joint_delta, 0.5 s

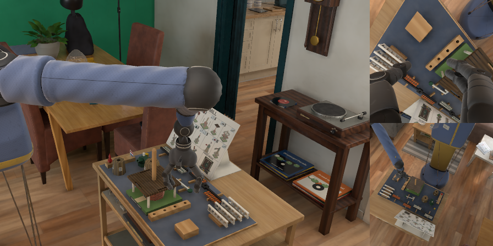R joints 97 48 -124 110 -61 -6 23, 679 -318 160, 1 0 -100, -60 80 -1, 83, tips 0 -60 177, 15 45 178, -15 46 178. Torso joints 920. Base. Camera -174 -1420 1126, 55 71 -44, 80 -60 4

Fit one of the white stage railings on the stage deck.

R484493512392492556276460t500521500i500478500m500477500 T498 B500500500
